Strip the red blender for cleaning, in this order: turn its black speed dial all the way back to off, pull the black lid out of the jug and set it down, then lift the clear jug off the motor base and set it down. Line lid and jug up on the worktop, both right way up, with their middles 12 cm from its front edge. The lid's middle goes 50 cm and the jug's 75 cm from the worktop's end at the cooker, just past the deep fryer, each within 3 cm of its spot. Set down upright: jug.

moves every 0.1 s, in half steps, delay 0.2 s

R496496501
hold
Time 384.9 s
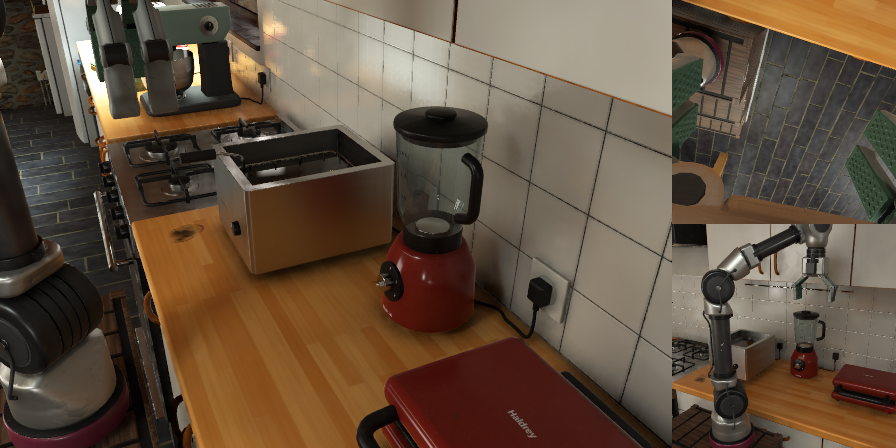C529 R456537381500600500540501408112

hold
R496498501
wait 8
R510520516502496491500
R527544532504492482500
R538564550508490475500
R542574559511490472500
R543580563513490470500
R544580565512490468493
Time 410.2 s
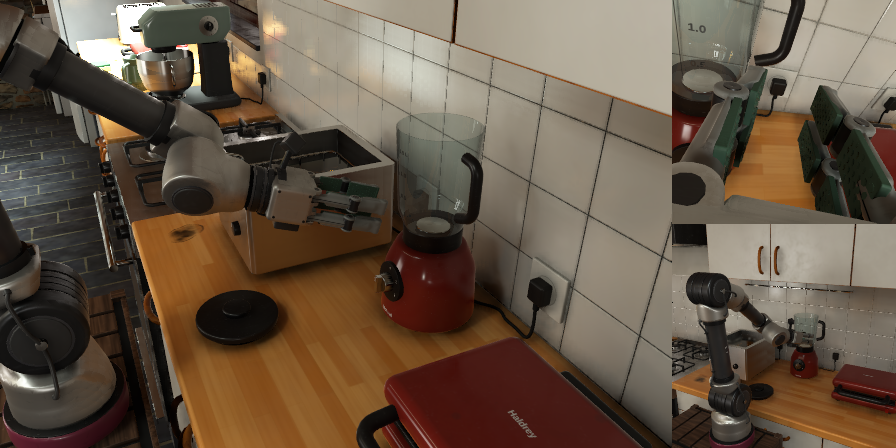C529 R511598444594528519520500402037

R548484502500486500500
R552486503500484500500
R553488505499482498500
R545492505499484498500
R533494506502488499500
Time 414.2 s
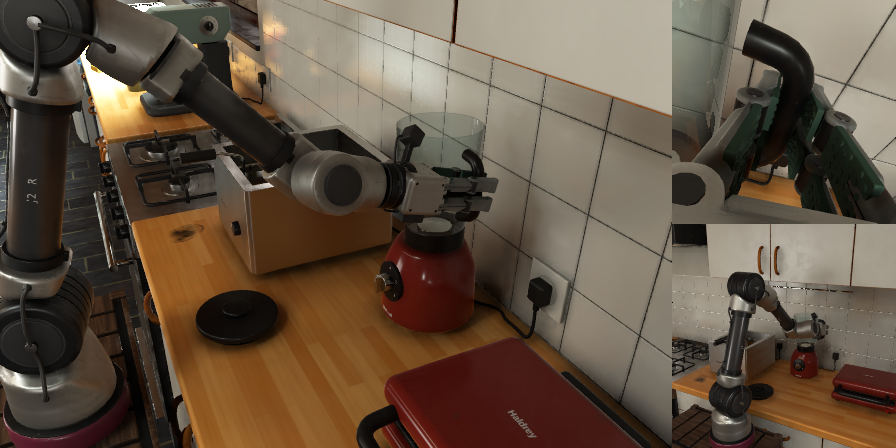C529 R552596453589525538540498408017

R496458501506500500500
R496472501
R496488501506500500500
hold
R496494501
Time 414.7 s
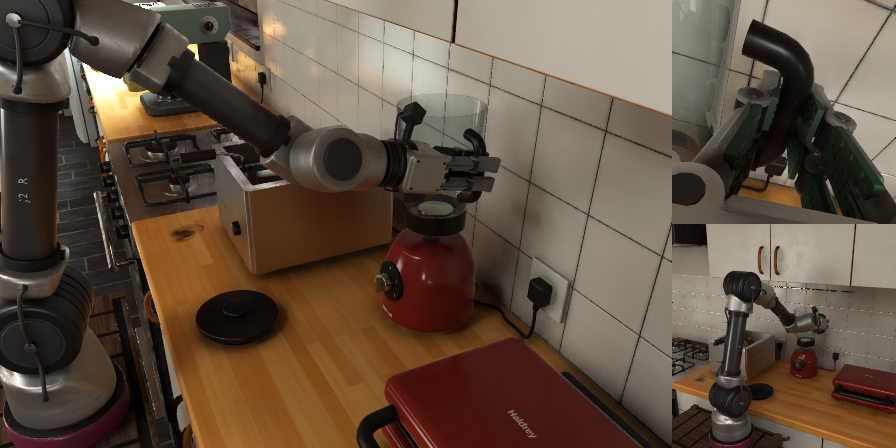C529 R552589453589524538540498408017

hold
R496494501505500503500
R494494500505502503500
R477492492506508500500
R458492482506514500500
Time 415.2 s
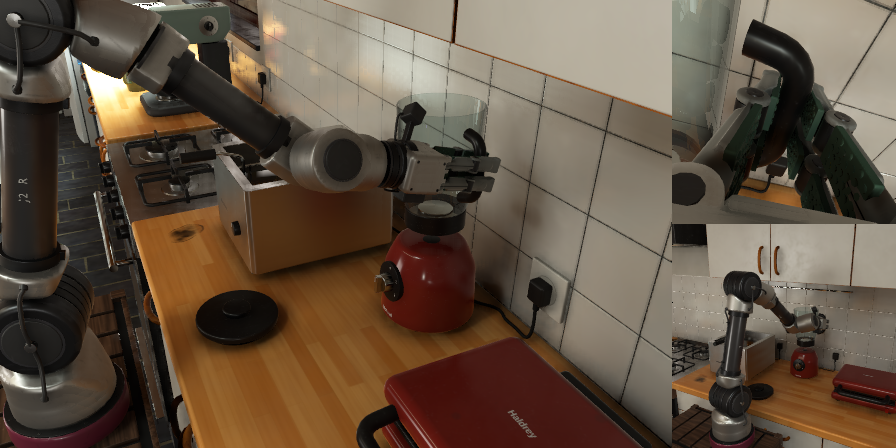C529 R552589453589524539540499408017

R444492475505520503500
R440494470505522503500
R439494473507522502500
R441494472507522502500
R441496474505522503500
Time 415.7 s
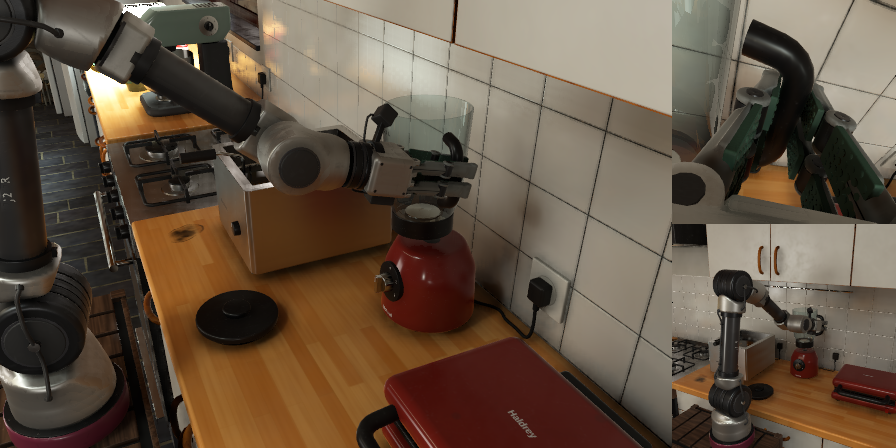C529 R541588447594523525526500403017

R444494475507520502500
R444494475507520502500
R443492473507522502500
R441492474506526500500
R439492473506530500500
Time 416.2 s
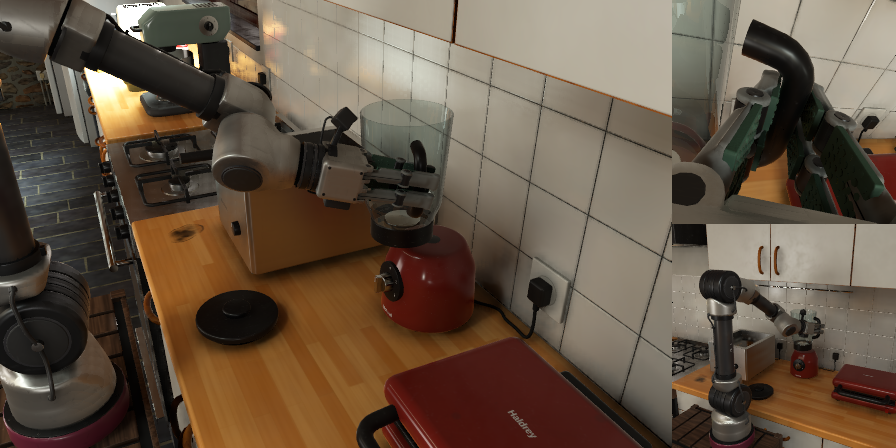C529 R527589440597524507507500400017

R434496468506534500500
R429498465508538500500
R424504464508540500500
R424510462506542500500
R424516462506540500500
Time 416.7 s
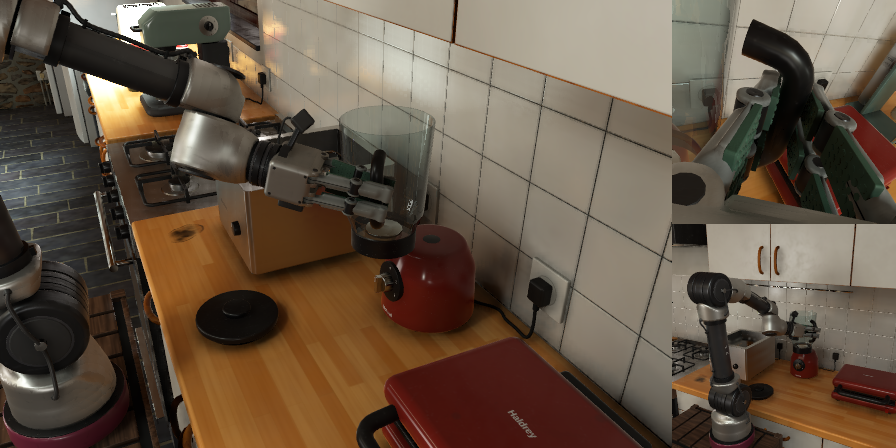C529 R511589432595524479478502402017

R426520462506540498500
R424526464506542498500
R426530463504542499500
R426534463503542497500
R429534465503542497500
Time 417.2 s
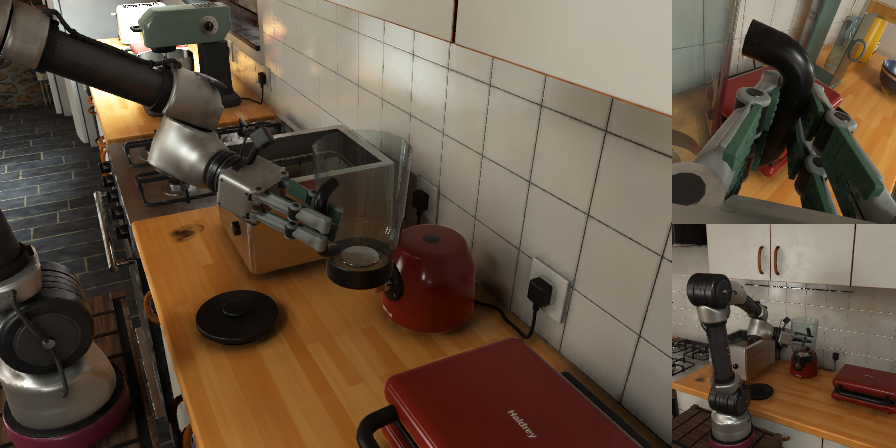C529 R493595423581526447445502417017

R434532468503542497500
R436530469503542497500
R438528469503542497500
R439528471501542498500
R439530471501542498500
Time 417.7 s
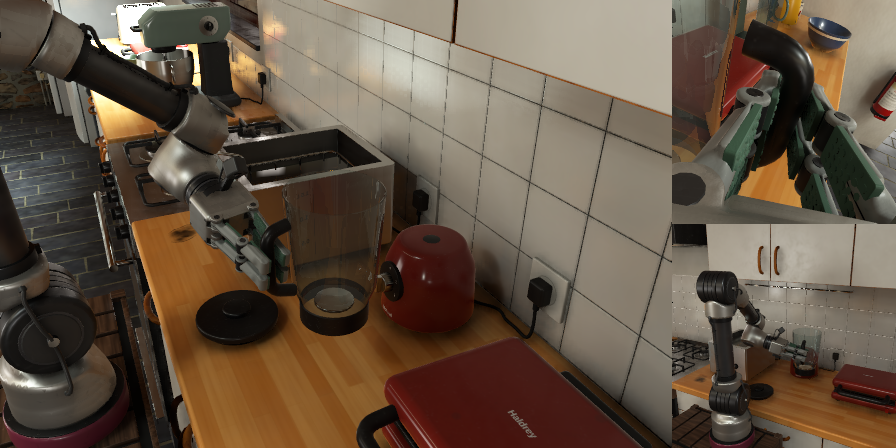C529 R476605414557526422419501442017

R439536471501540496500
R441548472501540496500
R448564476501538496500
R463580485501532498500
R477586490501524498500
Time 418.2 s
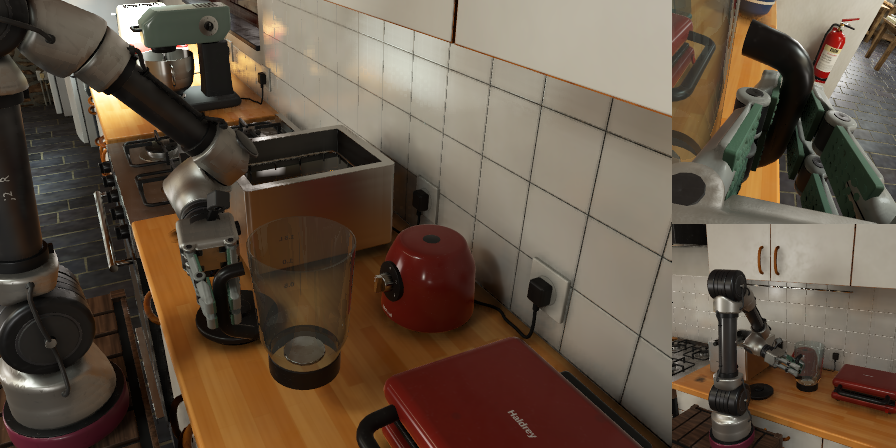C529 R461616407525526407403500474017

R488574495503514495500
R496552499503506495500
R496532501
R498520501
R498508501
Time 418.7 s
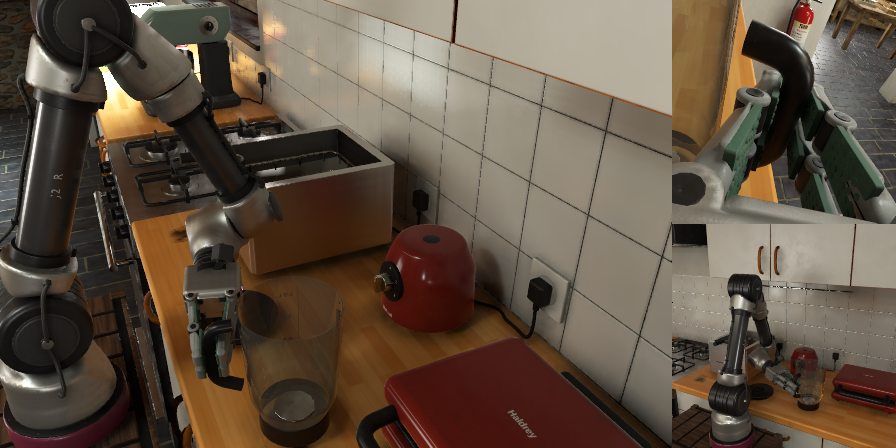C529 R457634405511526404401500489017

hold
hold
R499504498498500499521
hold
R501502498500498500500
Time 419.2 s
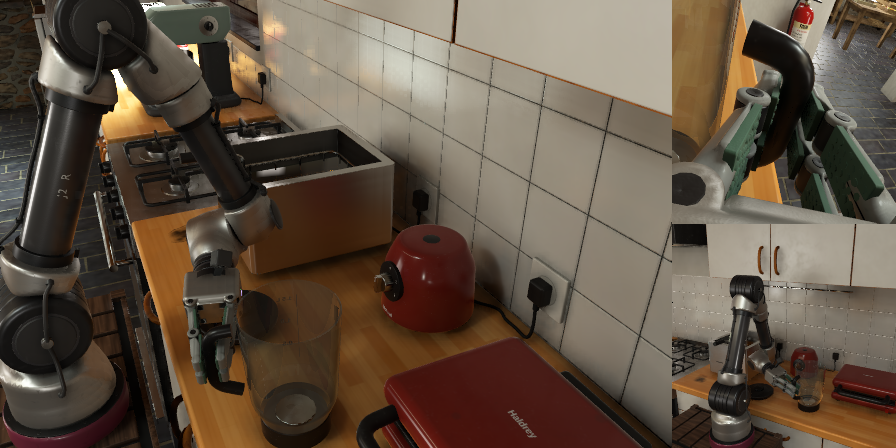C529 R457636405511525404401502489017

R501502498
hold
hold
R497496503
R494492524
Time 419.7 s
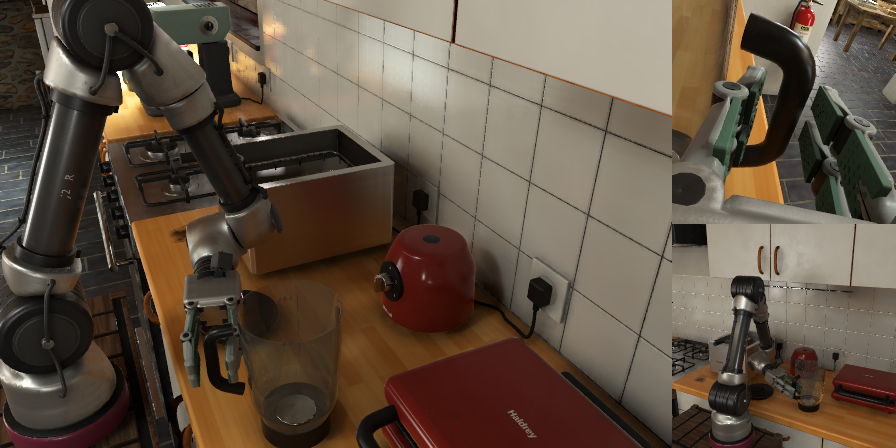C529 R457636405512524404401502488038

R492484548500500500512
R490474565
R489464569500502500540
R489446569500502500540
R488432565500500500540
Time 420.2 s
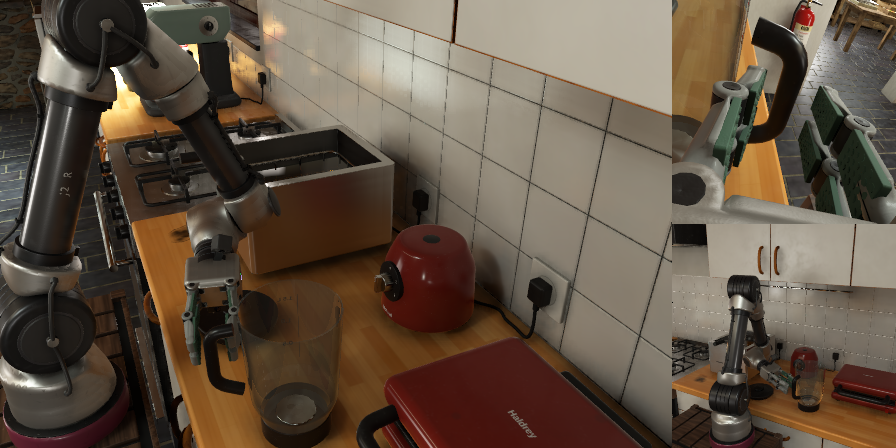C529 R456633415512524404401502488038

R489434553500500500540
R492448539500500500540
R495470522498502501534
hold
hold
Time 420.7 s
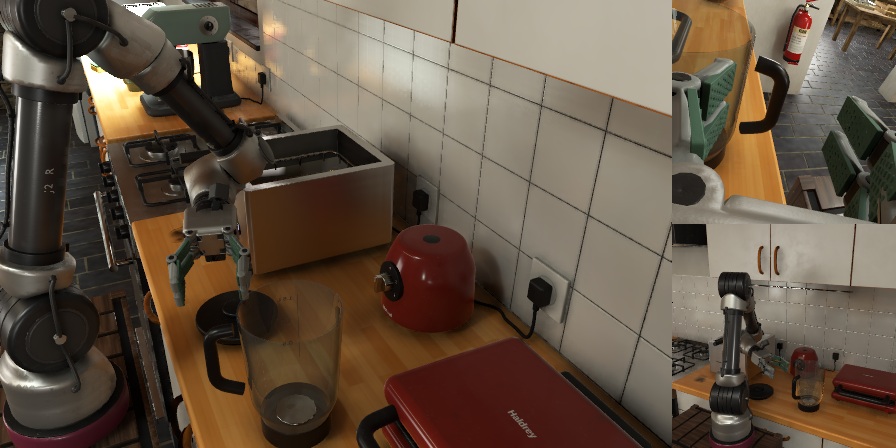C529 R454620429512525404401502488078

R499496498499500498500
hold
R498498501
hold
hold
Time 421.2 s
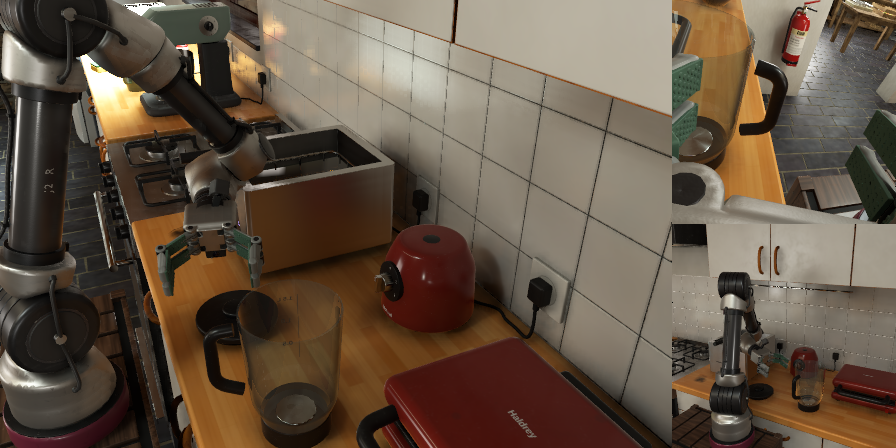C529 R454619429512524404401503489112

hold
hold
hold
R499498498
hold
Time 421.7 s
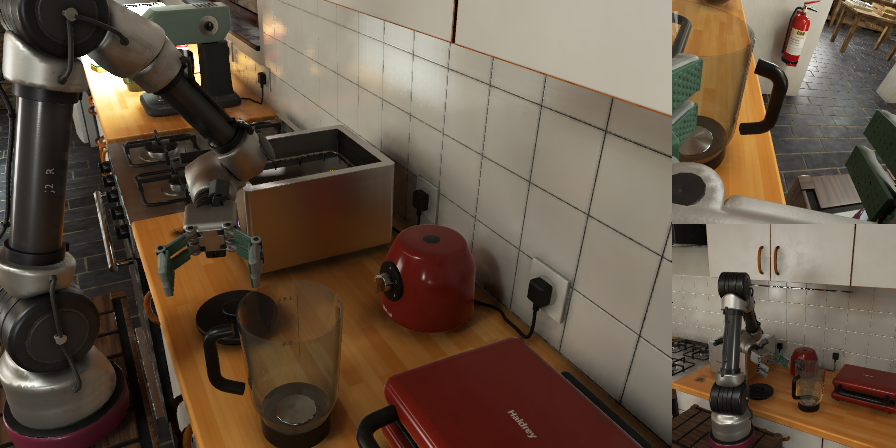C529 R454619429512524404401503489112

hold
hold
hold
hold
hold
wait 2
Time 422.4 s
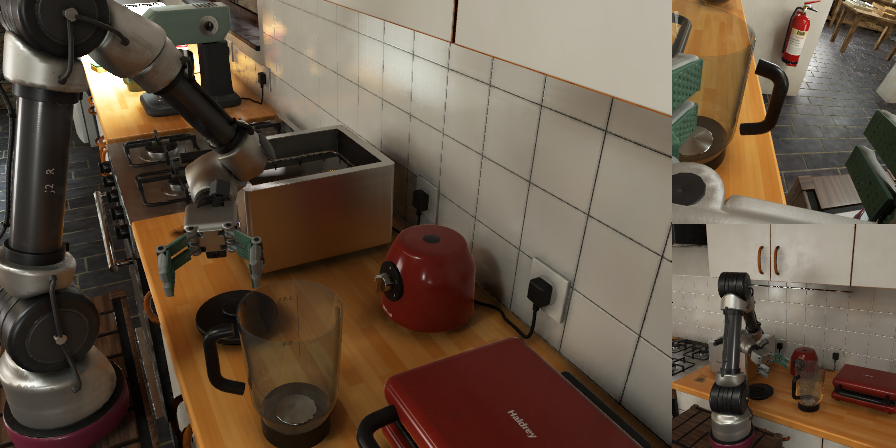C529 R454619429512524404401503489112

hold
hold
hold
hold
hold
hold
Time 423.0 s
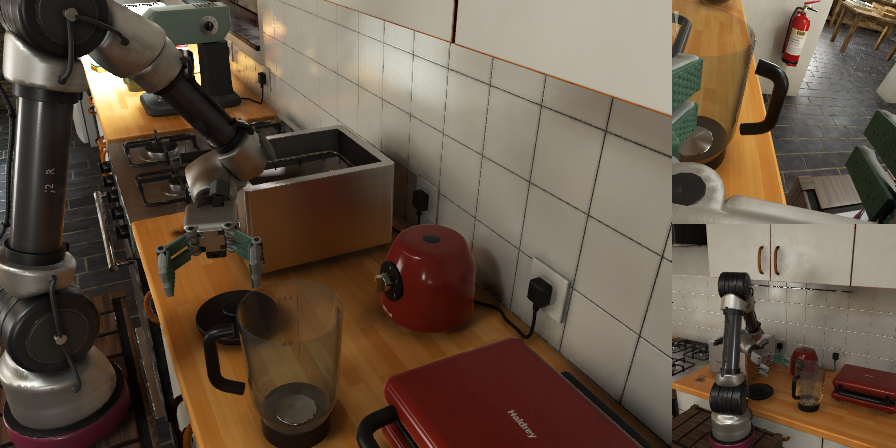C529 R454619429512524404401503489112

hold
hold
hold
hold
hold
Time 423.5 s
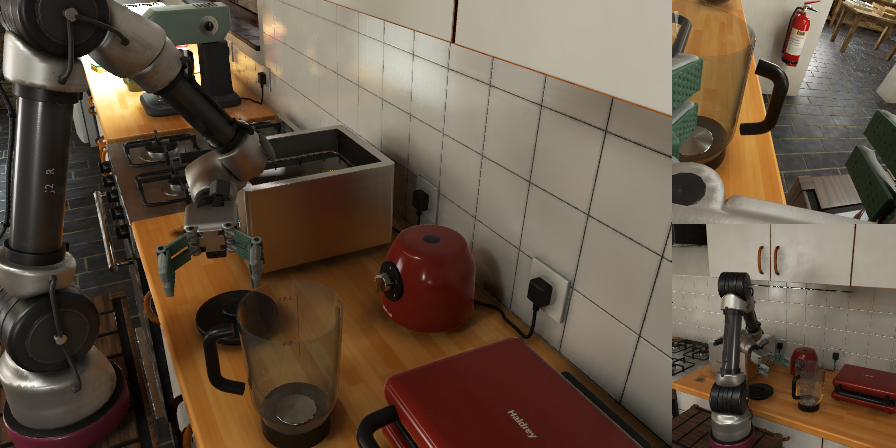C529 R454619429512524404401503489112

done
